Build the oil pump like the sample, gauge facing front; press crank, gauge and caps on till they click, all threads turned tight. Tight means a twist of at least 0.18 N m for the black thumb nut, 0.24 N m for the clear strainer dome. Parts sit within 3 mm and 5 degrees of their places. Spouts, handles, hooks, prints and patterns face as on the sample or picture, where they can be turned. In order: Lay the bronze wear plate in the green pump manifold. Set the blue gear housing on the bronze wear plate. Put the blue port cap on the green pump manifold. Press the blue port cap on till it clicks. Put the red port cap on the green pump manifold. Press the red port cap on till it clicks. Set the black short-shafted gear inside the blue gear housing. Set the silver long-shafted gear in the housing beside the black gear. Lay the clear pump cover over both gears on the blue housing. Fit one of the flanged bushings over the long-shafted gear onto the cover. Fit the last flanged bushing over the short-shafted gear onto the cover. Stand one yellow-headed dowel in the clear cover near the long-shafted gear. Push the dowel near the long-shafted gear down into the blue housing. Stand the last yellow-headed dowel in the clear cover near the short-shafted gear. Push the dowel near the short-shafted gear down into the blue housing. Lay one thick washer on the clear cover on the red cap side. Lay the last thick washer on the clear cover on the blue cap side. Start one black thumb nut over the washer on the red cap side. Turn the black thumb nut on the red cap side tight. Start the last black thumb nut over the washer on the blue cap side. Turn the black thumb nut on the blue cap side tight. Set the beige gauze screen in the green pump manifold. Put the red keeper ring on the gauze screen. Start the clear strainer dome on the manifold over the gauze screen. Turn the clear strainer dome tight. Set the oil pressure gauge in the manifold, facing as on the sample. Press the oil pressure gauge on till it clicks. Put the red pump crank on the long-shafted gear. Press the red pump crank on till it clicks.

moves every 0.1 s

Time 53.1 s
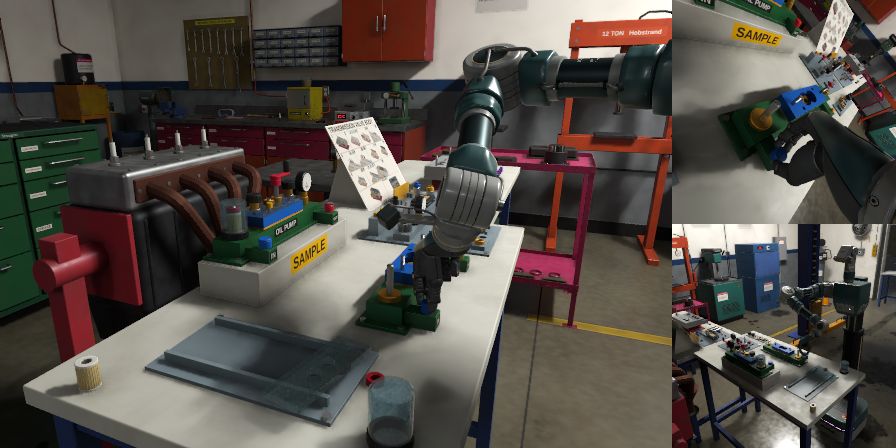C516 R538584433500600500490500600017t515530624i524561626m507562626r490540560l479540555e571499473

Rr500501497l500501498
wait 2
Rt501505499i499496499m500497499
R500499499t500499500i500499500m500499500r500499501l500499501
Ri500501500m500501500
Rt500498500i500502500m500502500
Rt500498500i500502500m500502500
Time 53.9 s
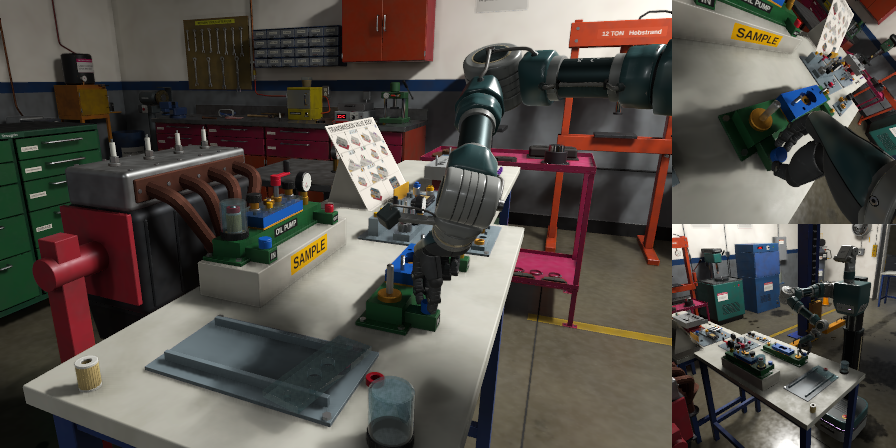C516 R538584433500600500490500600021t515528624i525563626m507564626r490540559l478540554e571498473

R501497499t500497500i500503500m500503500
R501491499t500495500i500507499m500507499r500500502l501500502
R501485500t500497500i499506499m500505499l500500503
R502480504501498500500t500499500r500501504l500500503
R503479509501497500500r500500504l500500503
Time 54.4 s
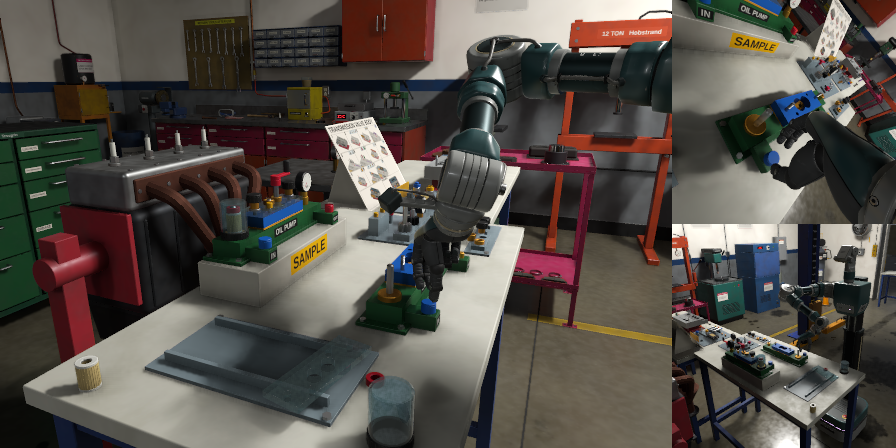C516 R538579434500600500489500599032t515524624i524570625m507570625r490540561l478540556e572495474

R504483512501497500500r500500504
R504491511501497500500
R502496507i500499500r500500502l501500501
R501498504
hold
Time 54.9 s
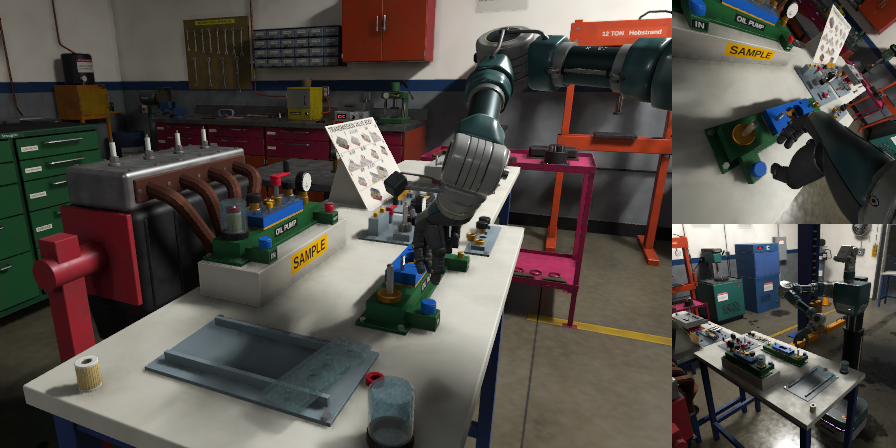C516 R540574439500600501485499599031t515524624i524569625m507570625r490540566l479540559e577491478

Rm500499500l500499501
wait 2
Rt500499500i500502500
Rt500491501i499511502m499493496
Rt500479502i496524502m498478478
Rt500470500i494528500m499477463
Rt500472497i493525496m502483458
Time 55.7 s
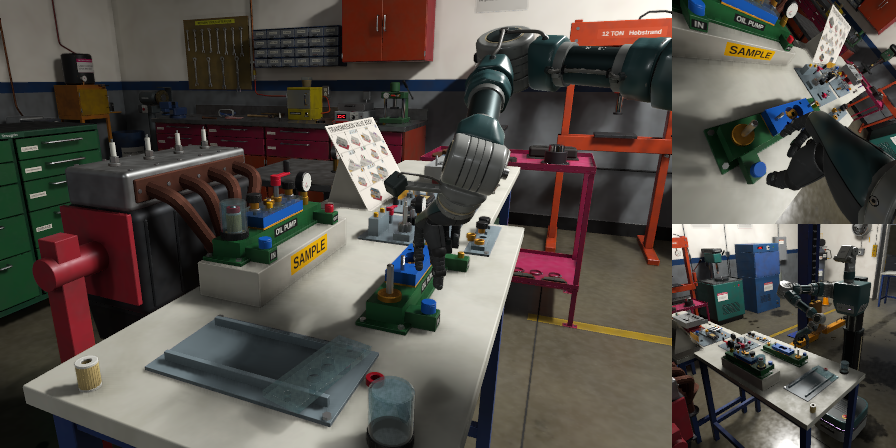C516 R540574439500600501485499599051t515505626i520592628m505549604r490540566l479539560e577491478

Rm502496472
Ri497506498m500498489
Rm500500495
hold
R501495499500499500500t500511502i500495502
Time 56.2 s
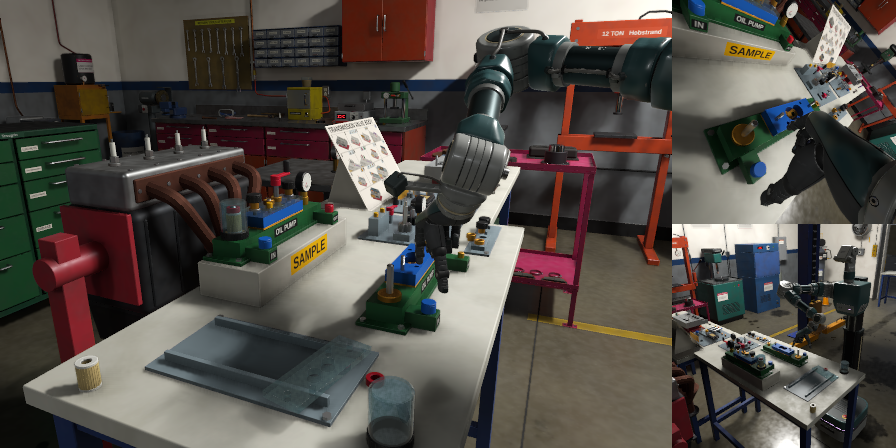C516 R540574439500600501485499599072t515488623i515605624m506543576r490540566l479539560e577491478

R501487500501497500500t500517502i500490502
R502479508502494500500t500516501i500489501
R506474521502489500500t500511500i500488500
R509478536503487500500t500510500i500490500
R512489547503487500500t500513500i500488500
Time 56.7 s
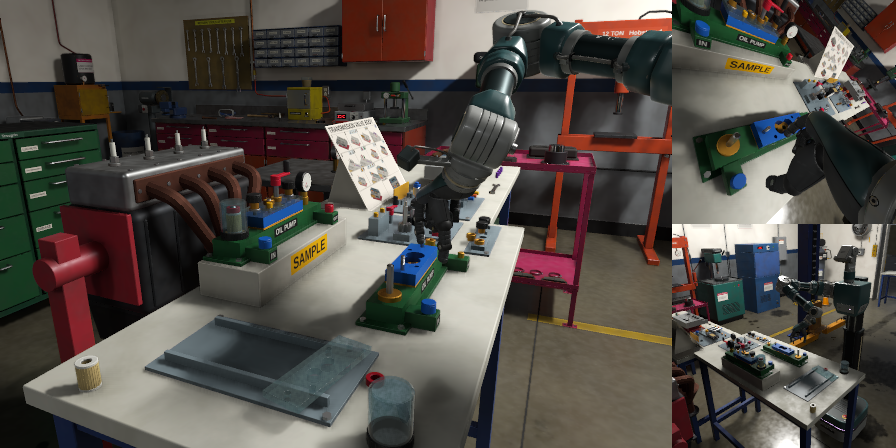C516 R542564448500600504472496596044t515508625i515589625m506544574r490540566l479539560e587483485

R512500552503487500500t500514500i500488500
R512505553503488500500t500511500i500489500e560507528
R512507552503488500500t500508500i500488500e565521526
R513507552503489500500t500500499i500496499e567526521
R514506553503489500500t501511497i501487497m500500498r500500498l500501498e567526514
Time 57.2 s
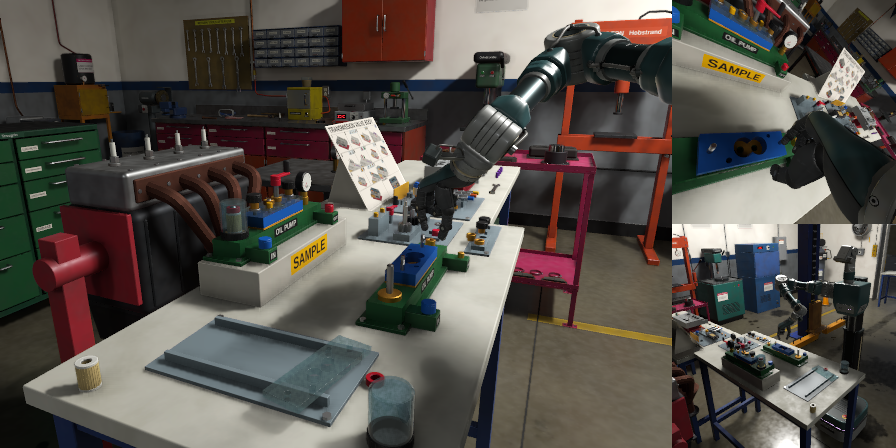C516 R548566476499600509452492587020t515523624i515572625m506543574r490540566l479539560e619488499

R513506553504488499500t501502500i500497500m500500501r499500500l500501500e563522508
R513507552504488499500t501507499i501493499m500500499r500500499l500500499e559520503
R512507552503489500500t499496501i499504501m500500501r500500501l500500501e551517498
R513507553503489500500t500504499i500496499
R513506553503489499500t501512497i501488497m500500497r500501498l501500498
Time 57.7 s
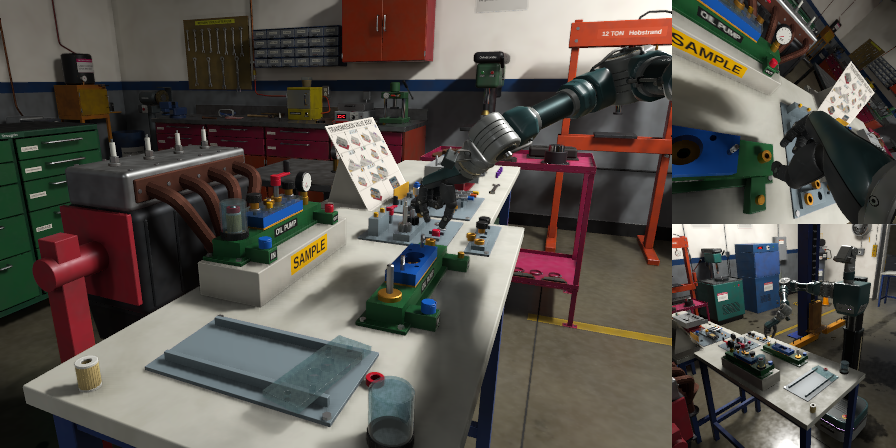C516 R554570505498599514435488575014t515527624i516568625m506543574r490540566l478539559e647498501

R513506553504488499500t500501500i500499500m500500501r500500501l501500500
R512506552504488499500t499494502i499505502m500500501r500500501
R513507552503489499500
R513506552503489499500l500500501
R512506549503489499500t500498500
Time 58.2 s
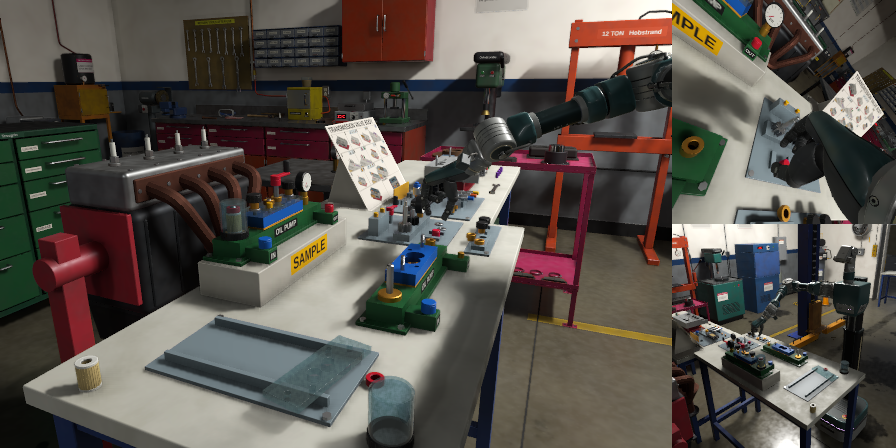C516 R560574533497598518421487559015t515526625i515568626m506543574r490540566l479539559e658500498

R510506542503490499500
R507508531503492499500
R505509518502494499500
R503509507
R501506501501498500500
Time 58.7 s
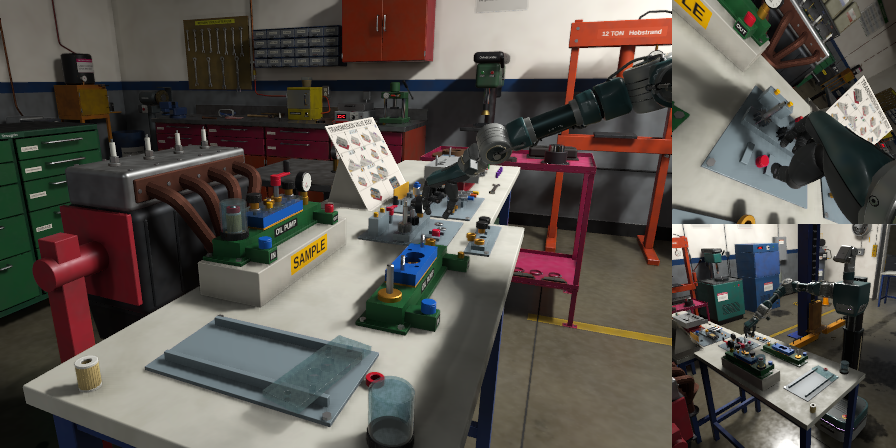C516 R564579548497598521413487548016t515525624i515568626m506543574r490540566l479539560e657501499

R500503499
hold
hold
R501499498
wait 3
R501505498
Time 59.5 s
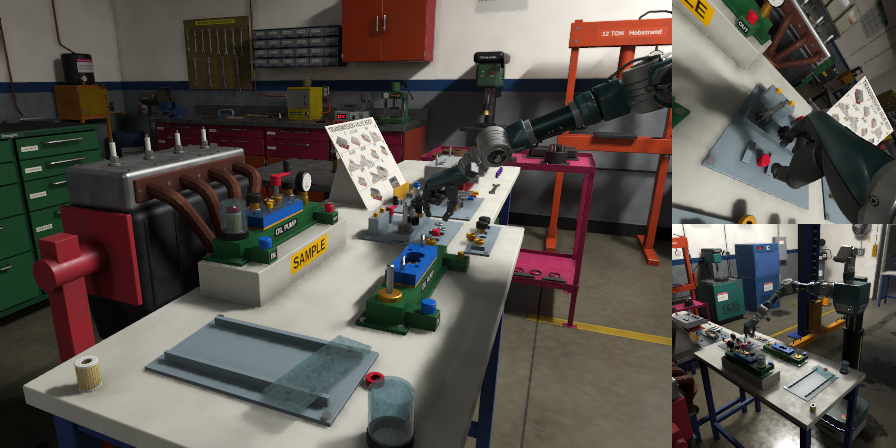C516 R564580548496598522413486547016t515525624i515568626m506543574r490540566l479539560e657501499

R501512497
R501518497
R501519497
R501517497
R501512498
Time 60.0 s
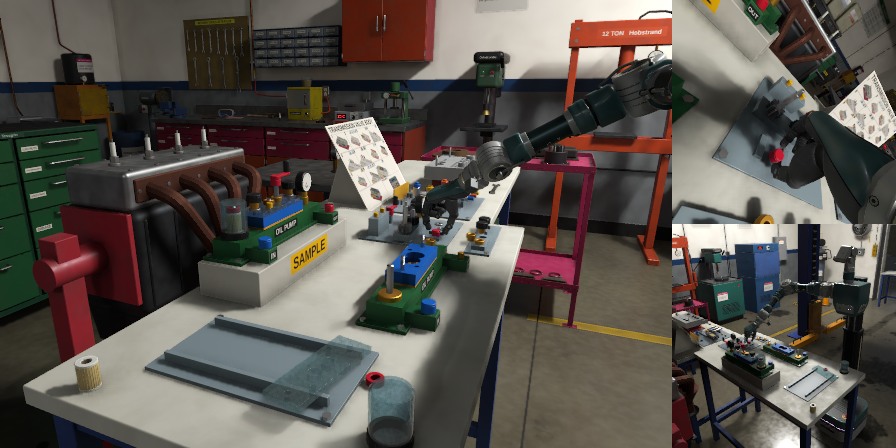C516 R564589548496598522413486547016t515525624i515568626m506543574r490540566l479539560e653502499

R500507498
R500503498
hold
R501500499
hold
Rt501500500
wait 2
Rt500505500i500494500
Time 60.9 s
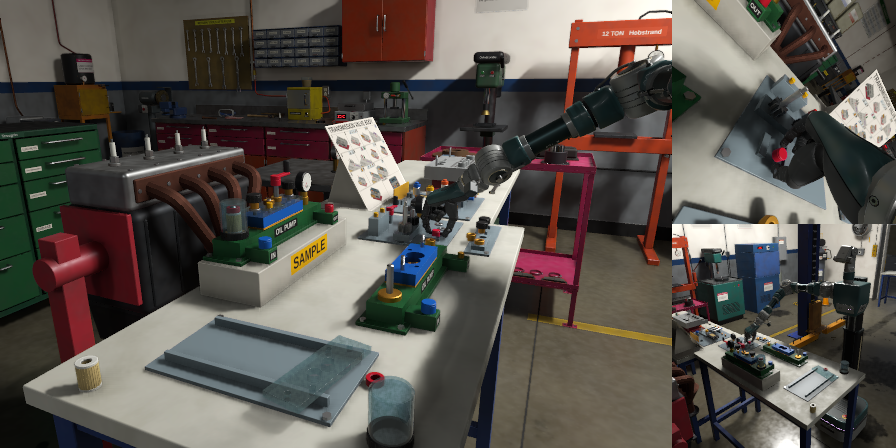C516 R564590548496598522413486547016t515525624i515568626m506543574r490540566l479539560e652503500

hold
Ri500494500
Rt500504500i500493500
Rt500504500i500493500
Rt501502499i501496498
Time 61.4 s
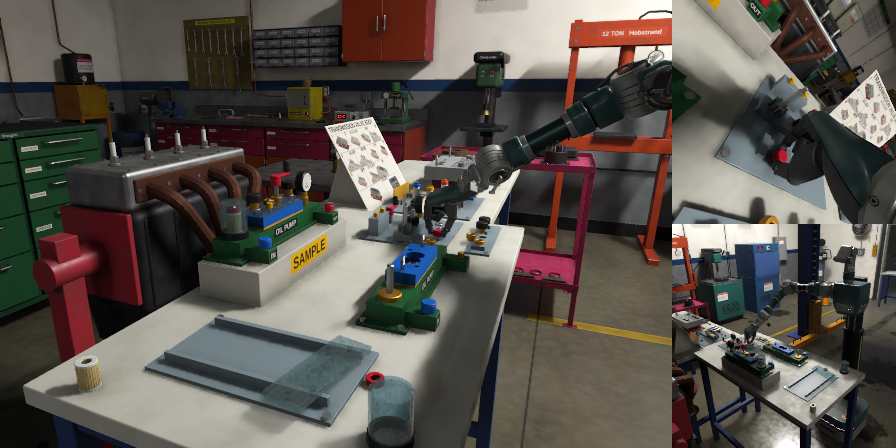C516 R564590548496598522413486547008t515529625i515561627m506543574r490540566l479539560e652503500

Rt501507498i501493497m500500498r500500498l500500498
Rt501508498i501492497m500500497r500500497
R501495498500502500500t501506499i501496499l501500497
R500487497500504500500t501505499m500500497r500500497
R500482487500508500500m500500497r500500497l500500498
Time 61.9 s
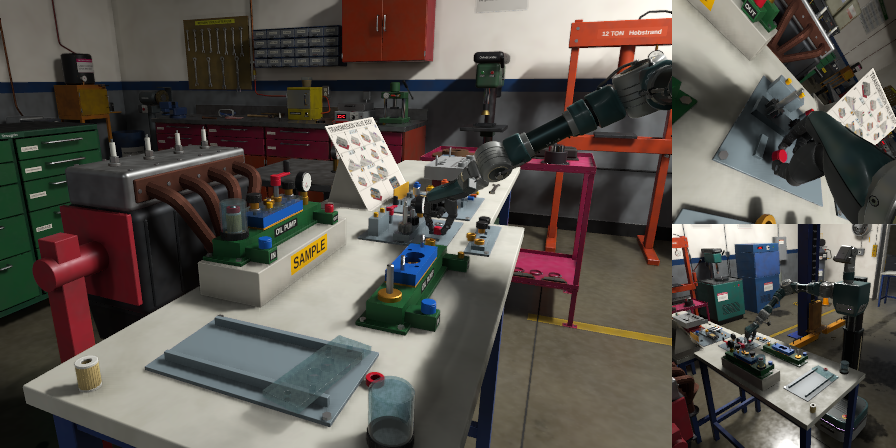C516 R564587547497598522415486551008t515529624i516560626m506544571r490540563l479539557e653502499

R501483469499513500500m500500497l500500498
R502487455499518500500
R502489449500520500500t500506498i500495498m500500497r500501498l500501498
R502490448500520499500t500507498i500493498
R502491448500519499500t501508498i501492498m500500497r500501498l500501498
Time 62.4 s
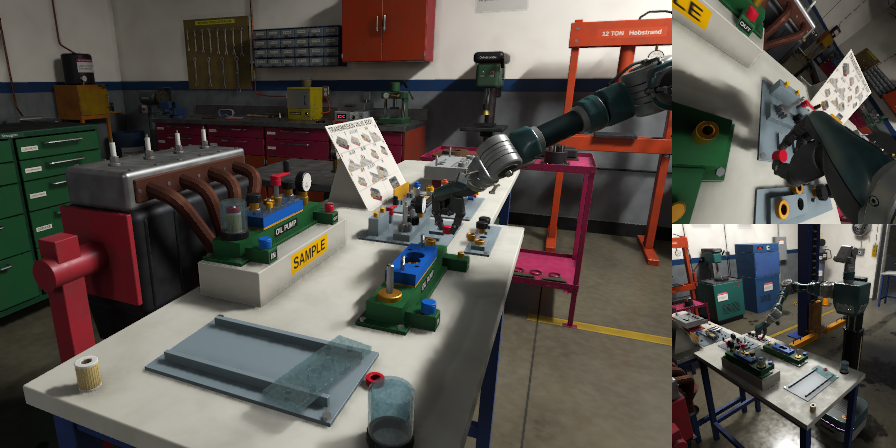C516 R565581524504598520436487575008t515530624i516560625m506544567r490541560l479540554e656502499

R502491447500519499500t501509498i502491497m500500497r499501498l500501498
R502492446500520499500t501510497i502490496r499501498
R502493449501519499500t501511497m500501498r500501498l500501498e465500506
R502494454501517499500r500501498e463498505
R501499464501514499500m500501499
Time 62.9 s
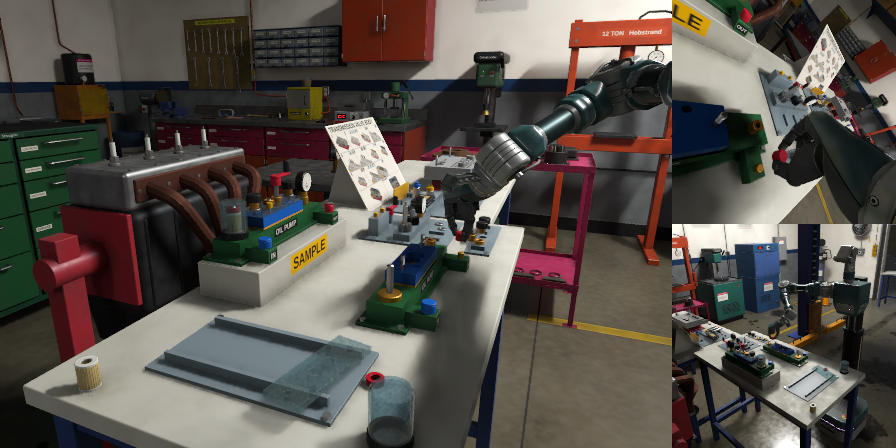C516 R567577499510598519463485592007t515530624i516559625m506545563r490542557l478542551e642502501

R501506477500511498500
R501509489500508498500t501509498i501492498
R501506496t501505499i500496499
R500503498t501504499i500497499m500499502r500500501l501500501
R501501498500501500500i500496499r500500502l501499502
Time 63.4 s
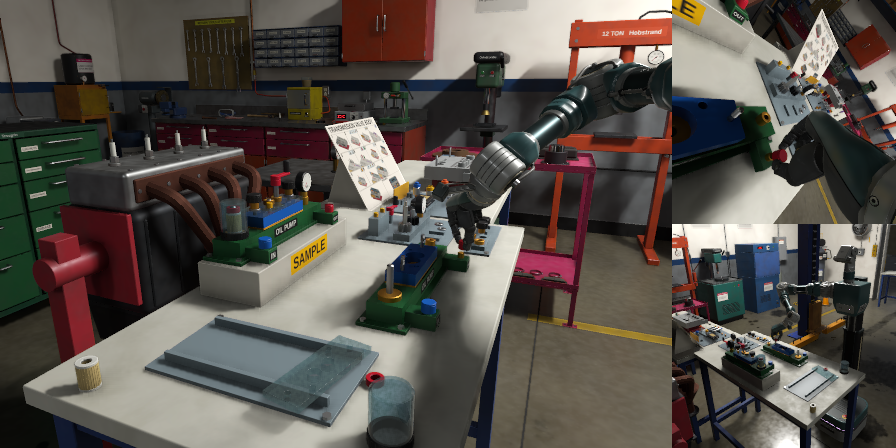C516 R567580496513597519472486595008t516530624i516561625m507544564r490542557l478542551e633504501

Rt500504499m500499503r500499502
Rr500499502l500499502
hold
hold
R498501499
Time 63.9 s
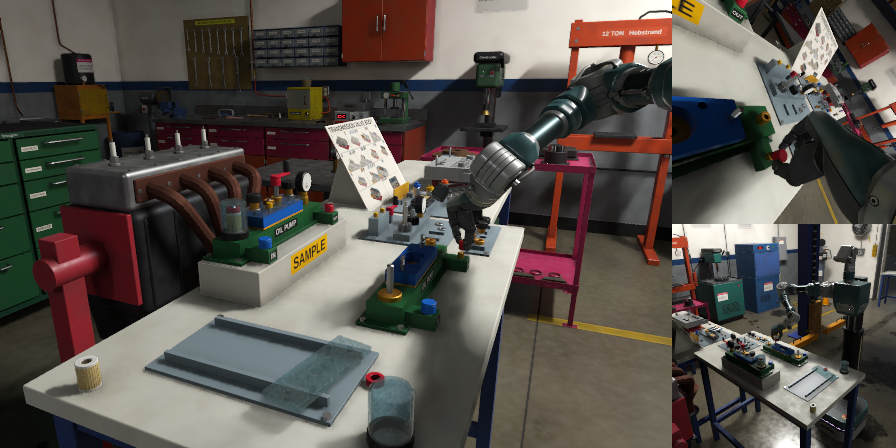C516 R567580495513597518473486595008t515530624i515561625m507544566r490541559l478540554e633504501

R497504500
R498505500
R500505499
R500505499
R500506499
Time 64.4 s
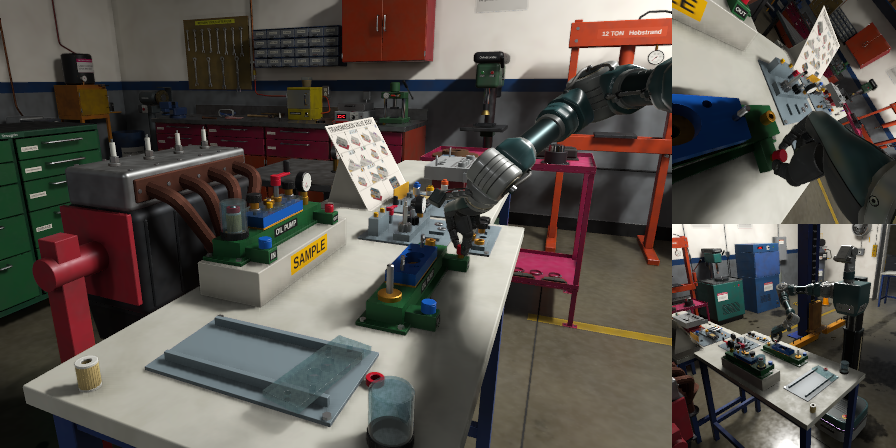C516 R566583496514597518473486595008t515530624i515561625m507544566r490541559l478540554e631505501

R500505499
R501503498
R501501498
hold
hold
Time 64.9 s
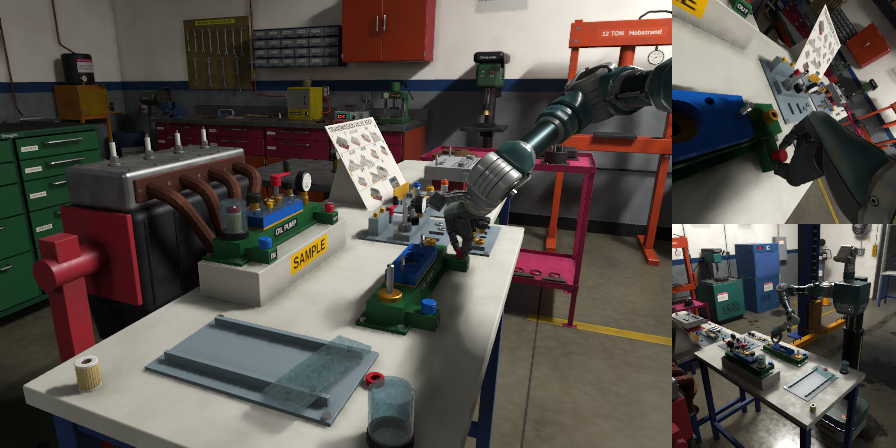C516 R566584496513597519472486595008t515530624i515561626m507544566r490541559l478540554e631506501

Rt500502499i501497499
Rt500499500i500499500
Ri500501500
R500498499t500498500i499502500
Rt500498500i499502500
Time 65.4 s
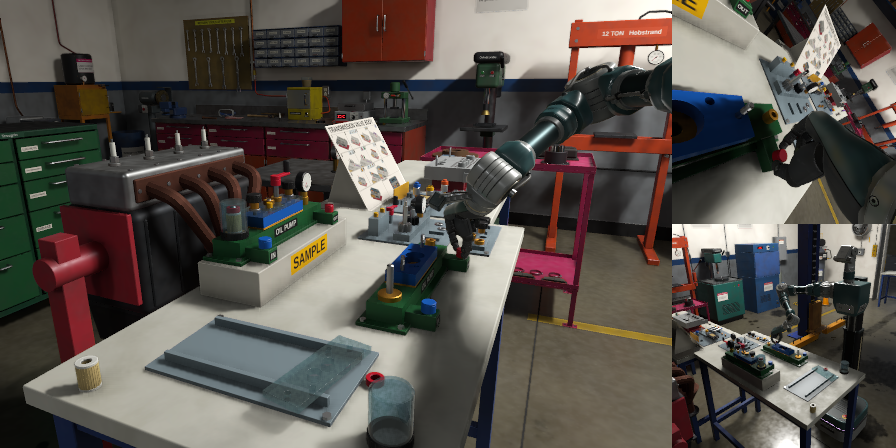C516 R566584496513597518472486595010t515528624i515563626m507544566r490541559l478540554e631506501

R501496499t500497500i500503500
R501490499t500498500i500504500m500500502r500500502l500500502
R501484499499500501500m500501503r500500503l500499504
R501482499494500504500m500501504r500500503
R501484500489500508500m500501504r500500503l501499503
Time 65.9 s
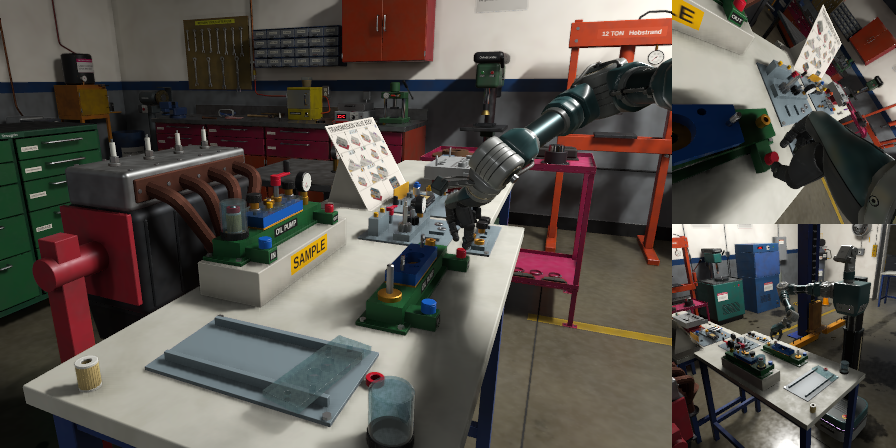C516 R566578496510599513473490596015t515526624i515567626m507545570r490541562l478539557e635504501

R502492501488500509500m500500502
R502499501491500508500m500500502r500500502l501500502
R501503500494500505500t500500501
R500503499m499500502r500499501l500500501
R500501498499500501500r500499501
